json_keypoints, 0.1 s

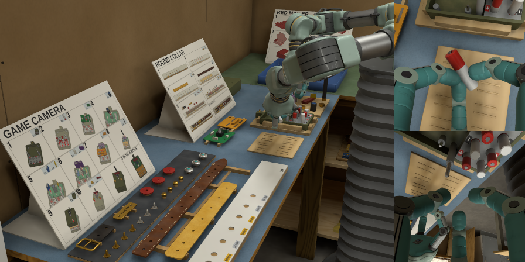R 405 35 136, -10 39 -92, -99 1 12, 26, tips 0 -21 147, 18 11 147, -18 10 146. L 436 159 83, 19 -62 -76, -81 -54 24, 7, tips 0 20 132, 5 -4 132, -7 -4 132. Base. Camera 70 1642 663, 37 -85 -38, -92 -40 0
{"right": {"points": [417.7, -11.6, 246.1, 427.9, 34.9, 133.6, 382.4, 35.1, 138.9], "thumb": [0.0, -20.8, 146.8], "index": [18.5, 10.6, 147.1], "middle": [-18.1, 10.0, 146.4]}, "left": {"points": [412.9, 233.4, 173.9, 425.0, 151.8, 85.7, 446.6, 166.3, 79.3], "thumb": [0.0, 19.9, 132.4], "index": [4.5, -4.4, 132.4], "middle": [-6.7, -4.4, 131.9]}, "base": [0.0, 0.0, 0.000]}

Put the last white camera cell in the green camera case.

{"right": {"points": [435.1, -4.0, 253.9, 439.3, 51.4, 145.1, 396.9, 62.7, 159.0], "index": [18.5, 10.7, 147.1], "middle": [-18.2, 10.0, 146.4]}, "left": {"points": [405.7, 217.6, 169.6, 422.1, 121.3, 99.2, 440.9, 128.0, 97.2], "thumb": [0.0, 11.5, 127.7], "index": [-6.1, 3.3, 123.4], "middle": [3.3, 1.5, 123.7]}}
